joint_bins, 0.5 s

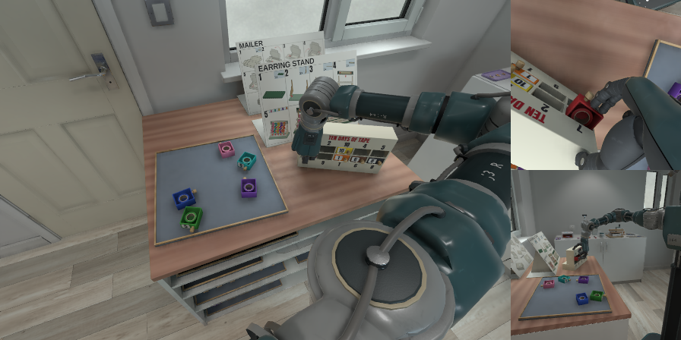R joints 76 109 -88 112 -104 71 65, 319 -585 957, 42 -67 -61, -32 52 -79, 61, tips 15 9 124, 24 85 125, 6 86 125, -10 40 66, -22 39 59. Torso joints 701. Base. Head -50 48. Camera 100 -64 1421, 43 -51 -74, -77 -64 0

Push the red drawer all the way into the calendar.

130 131 145 128 143 151 103 81 129 130 129 128 127 129 128 125 128 128 128 128 128 128 128 128 128 128 128 128 128
